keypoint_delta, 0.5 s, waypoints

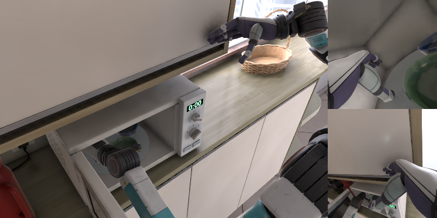R 167 334 672, -71 53 -46, -64 -21 74, 93, tips 15 -10 122, 21 103 119, 4 105 123, -13 105 119, -28 101 98. L -255 690 640, -46 80 39, 60 60 -53, 89, tips 14 3 122, 21 -101 120, 4 -102 123, -12 -102 120, -28 -99 100. Camera 782, 0 63 78, 100 0 0

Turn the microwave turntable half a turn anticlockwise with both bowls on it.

R499500501 L537504488510503506510498517t502506499i500500500r500500500l500500500
